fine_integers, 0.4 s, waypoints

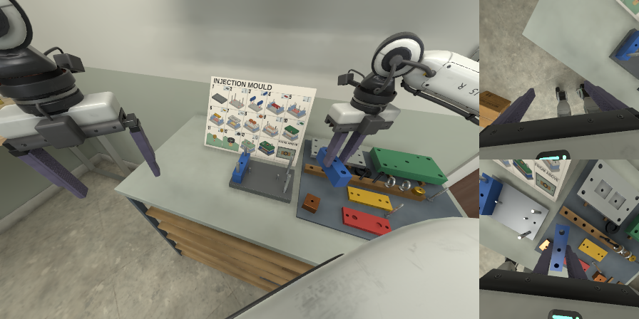R 334 -410 163, -1 0 -100, -32 -95 1, 32. L 436 115 224, 0 0 -100, 0 -100 0, 128. Base. Camera 145 -33 488, 65 -28 -70, -39 -92 0
33377,-41002,16308,30945,-5043,-132,3166,43574,11476,22351,-31403,-28,-6,12800,0,0,0

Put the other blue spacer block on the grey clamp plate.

40453,-32565,16480,29417,-11057,49,52,43566,11508,22347,-31418,-29,5,12800,1,2,2
